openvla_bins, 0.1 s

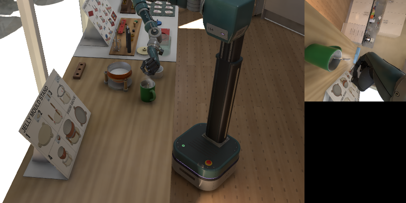R -44 -139 1765, -68 73 -10, 63 51 -59, 0, tips 17 38 106, 20 50 107, 7 44 67, -10 42 59, -22 40 54. Base. Camera 1168, 2 -78 -63

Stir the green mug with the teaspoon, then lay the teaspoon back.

130 130 125 134 139 132 1 128 128 128 128 128 128 128 128 128 128 128 128 128 128 128 128 128 128
